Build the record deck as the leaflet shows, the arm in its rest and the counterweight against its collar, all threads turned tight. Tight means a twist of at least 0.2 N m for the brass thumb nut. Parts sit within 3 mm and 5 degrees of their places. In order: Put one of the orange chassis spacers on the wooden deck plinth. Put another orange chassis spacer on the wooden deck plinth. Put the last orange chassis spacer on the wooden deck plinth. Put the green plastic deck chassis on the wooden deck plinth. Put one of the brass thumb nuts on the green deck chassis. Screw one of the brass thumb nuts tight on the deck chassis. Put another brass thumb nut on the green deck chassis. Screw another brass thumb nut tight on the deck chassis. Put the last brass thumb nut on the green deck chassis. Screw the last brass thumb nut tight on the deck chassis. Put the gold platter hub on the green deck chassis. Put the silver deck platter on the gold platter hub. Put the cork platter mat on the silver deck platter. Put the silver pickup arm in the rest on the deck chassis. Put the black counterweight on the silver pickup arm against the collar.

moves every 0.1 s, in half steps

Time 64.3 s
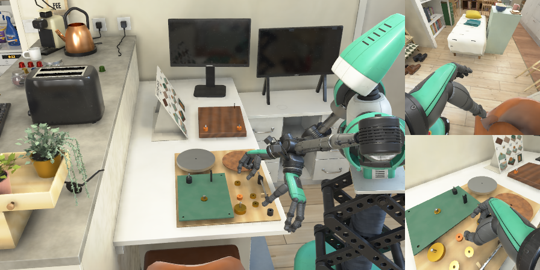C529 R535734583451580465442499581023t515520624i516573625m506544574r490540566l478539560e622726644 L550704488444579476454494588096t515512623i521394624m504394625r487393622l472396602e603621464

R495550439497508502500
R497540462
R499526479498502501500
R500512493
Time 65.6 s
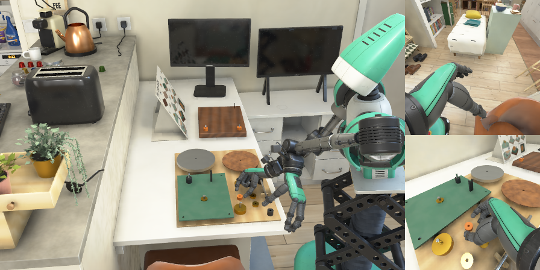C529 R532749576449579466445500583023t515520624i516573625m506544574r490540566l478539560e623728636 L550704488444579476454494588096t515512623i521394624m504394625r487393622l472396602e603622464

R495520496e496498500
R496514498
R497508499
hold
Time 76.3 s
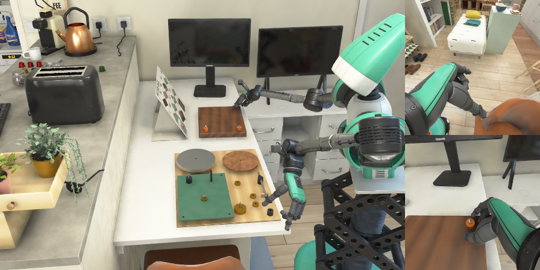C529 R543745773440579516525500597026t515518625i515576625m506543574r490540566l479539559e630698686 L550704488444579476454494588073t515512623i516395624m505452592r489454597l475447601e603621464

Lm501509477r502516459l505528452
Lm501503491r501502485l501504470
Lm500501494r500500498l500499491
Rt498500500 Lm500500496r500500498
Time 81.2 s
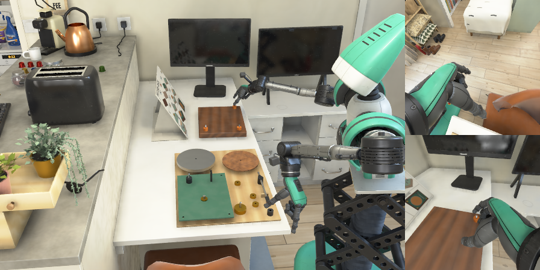C529 R541729759441580507507496600047t515505625i515590625m506543574r490540566l479539559e644696691 L555713495455589492438475574072t515512623i515395624m506457575r490460566l479461560e604631458

R467468405504466495500t500483498i500514499 L512522535535482492500
R466474403504464495500t500489498i500510498 L510520536532482492500
R467478401504464495500e509490506 L510516539532480492500
R467482401503466493500e502492503 L508514540532480492500
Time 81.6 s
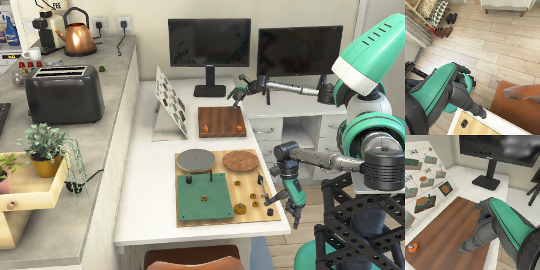C529 R534723738444583496483493598070t515488623i515604624m506543574r490540566l479539559e647694692 L558718504461592507426464557072t515512623i515395624m506457575r490460566l479461560e605639454

R465484402503466493500e494498501 L505510542532480494500
R464488400504466495500e489504497 L503506543532480494500
R464490400504466495500e485506495 L499502543532480494500
R465490402504466495500 L499500543532480494500
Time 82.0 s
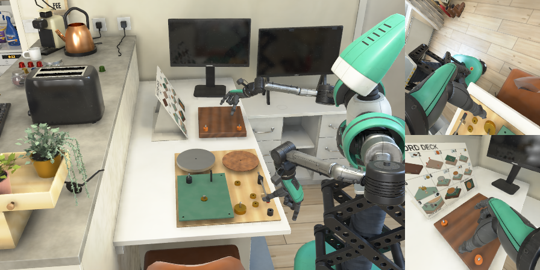C529 R525721714451586484456491589071t515488623i515605624m506543574r490540566l479539559e645695692 L559719515462589525416456533072t515512623i515395624m506457575r490460566l479461560e607647451

R464494400504466495500 L497498544532480494500
R466494399504466495500 L494494544532480494500
R466496399504466495500 L490492541532478494500
R465500402504466495500 L489488542530478495500
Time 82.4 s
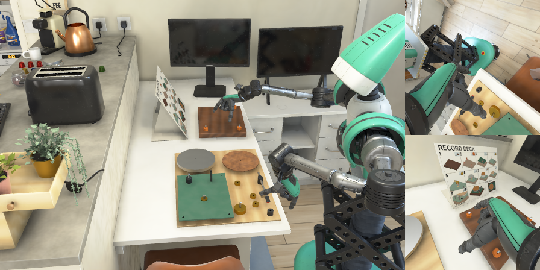C529 R519720695458588477438491578071t515488623i515605624m506543574r490540566l479539559e638697689 L558718523462585537412455511072t515512623i515395624m506457575r490460566l479461560e608653450

R465502402504468495500 L487486541530478495500
R464502400504468495500 L485484540530478495500
R464504400504466495500 L481480538529476494500
R464506400504466495500e451502474 L480480536531476493500
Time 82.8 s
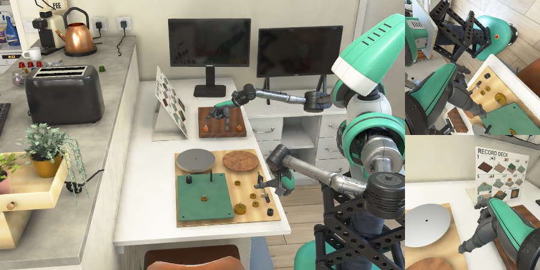C529 R510722671470591470418492557071t515488623i515605624m506543574r490540566l479539559e628700684 L554714533457576548410460483072t515512623i515395624m506457575r490460566l479461560e608655449

R466508399504468495500 L478478533530476495500
R465510402504468495500 L474476530530476495500
R467516401504466495500 L473474528529476494500
R465518402505466497500 L472472527529476494500
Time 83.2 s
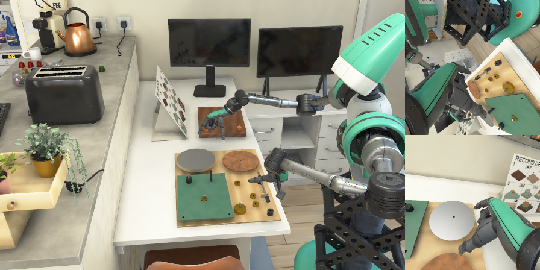C529 R503725650482593467407494535071t515488623i515605624m506543574r490540566l479539559e617701677 L548708540451567555413470460072t515512623i515395624m506457575r490460566l479461560e609655449

R465520402505468497500 L470472523529476494500
R465524402504468495500 L468470520526476493500
R467534405504468495500 L468470517526476493500
R469542411504468495500 L466470517528474492500
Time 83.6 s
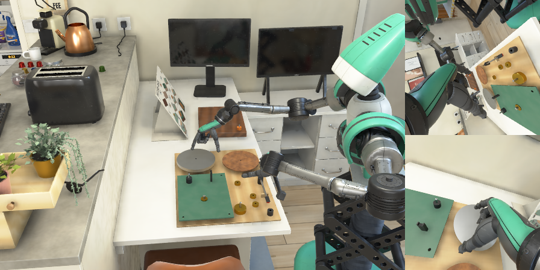C529 R495731629494594467401497511071t515488623i515605624m506543574r490540566l479539559e605700666 L541702544444559558422485440072t515512623i515395624m506457575r490460566l479461560e609656449

R474546424504472495500 L463470513528474492500
R478546438503476498500 L463472509527474490500
R487538461503482498500 L463472504527474490500
R493524481502490499500 L462472503525474491500
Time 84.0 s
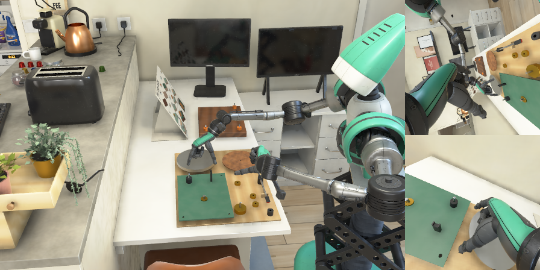C529 R492740618501595469400500496071t515488623i515605624m506543574r490540566l479539559e597699655 L534696546438553558433502426072t515512623i515395624m506457575r490460566l479461560e609657449

R497512492 L461472501524474490500
L460474499526474489500
L458476493526474489500
L459476490525474487500
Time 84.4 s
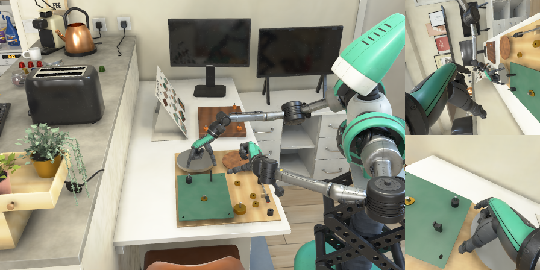C529 R491741617502595469400500494071t515488623i515605624m506543574r490540566l479539559e597699654 L524690545431549554452524416072t515512623i515395624m506457575r490460566l479461560e609659449

L459478487525474487500
L459482487522474486500
L460484485522474486500
L461486482524476485500
